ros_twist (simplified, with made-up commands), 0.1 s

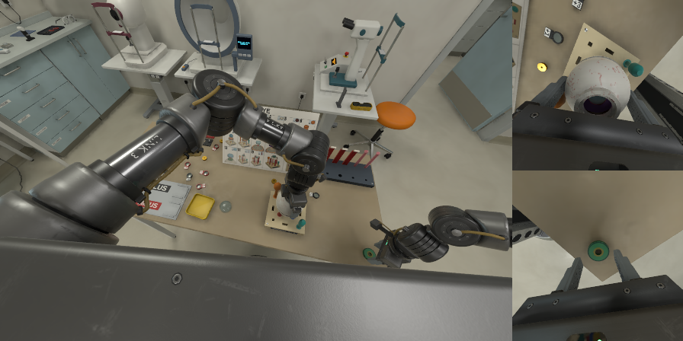R 238 -421 895, 0 0 -100, 81 -59 0, 57. L 380 -104 983, 0 0 -100, -99 -15 0, 103. Base. Camera 120 5 1581, 54 4 -84, 7 -100 0

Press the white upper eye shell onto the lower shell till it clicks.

right_twist: {linear: {x: 0.000, y: 0.000, z: 0.000}, angular: {x: 0.00, y: 0.00, z: 0.00}}
right_gripper: {position: 0.057}
left_twist: {linear: {x: 0.000, y: 0.001, z: -0.012}, angular: {x: 0.00, y: 0.00, z: 0.00}}
left_gripper: {position: 0.091}
cmd_vel: {linear: {x: 0.000, y: 0.000}, angular: {z: 0.00}}
